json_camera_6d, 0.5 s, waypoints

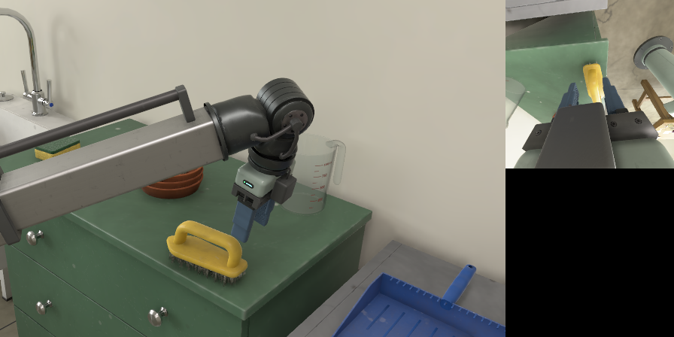R -3 89 900, -22 79 57, -55 38 -74, 47. Camera 591, 6 -90 -43
{"arm": {"position": [-0.003, 0.089, 0.900], "rotation": [0.806, 0.475, -0.353, -0.551, 0.382, -0.742], "gripper": 0.047}}

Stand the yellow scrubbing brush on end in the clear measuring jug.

{"arm": {"position": [-0.024, 0.144, 0.937], "rotation": [0.793, 0.512, -0.330, -0.537, 0.332, -0.775], "gripper": 0.047}}
